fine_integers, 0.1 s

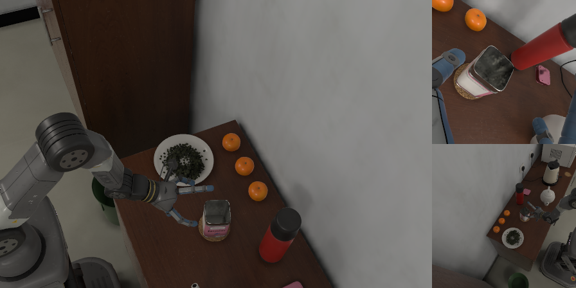R 479 -32 1015, 77 -29 -57, -36 -93 0, 106, tips 0 -60 123, 96 0 108, 0 60 124, -96 0 109. Camera 224 -500 2189, 29 44 -85, 90 -42 8
47880,-3235,101495,26001,-4753,13554,10629,0,-5990,12316,9624,0,10840,0,5979,12354,-9591,0,10882

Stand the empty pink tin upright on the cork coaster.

47760,-3182,101691,25993,-4767,13543,10614,0,-5924,12321,9642,0,10821,0,5960,12362,-9608,0,10919
